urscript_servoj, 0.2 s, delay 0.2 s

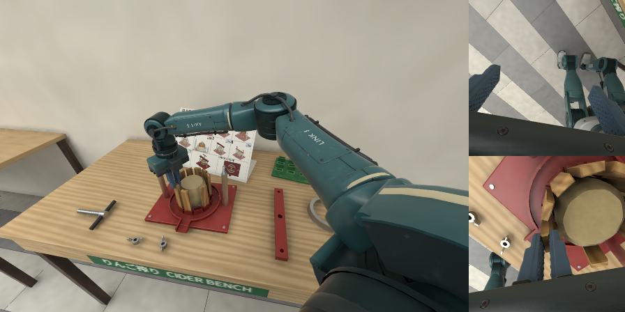R joints 98 22 -107 70 -78 79 31, 563 -131 155, 0 0 -100, 26 -97 0, 9. L joints 129 67 -94 107 -64 115 37, 363 327 391, -1 -1 -100, -15 -99 1, 110. Torso joints 404. Base. Head -35 34. Camera 102 -51 551, 68 -48 -56, -58 -82 0
servoj([1.7133, 0.3904, -1.8750, 1.2270, -1.3603, 1.3812, 0.5355]) # right
rq_move(234) # right
servoj([2.2439, 1.1615, -1.6477, 1.8593, -1.1230, 2.0020, 0.6418]) # left
rq_move(0) # left
set_torso([0.404])
set_base([0.000, 0.000, 0.0000])
set_head([-0.6131, 0.5936])

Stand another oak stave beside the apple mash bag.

servoj([1.6980, 0.3925, -1.8793, 1.2304, -1.3710, 1.3627, 0.5385]) # right
rq_move(255) # right
set_base([0.000, 0.000, -0.0002])
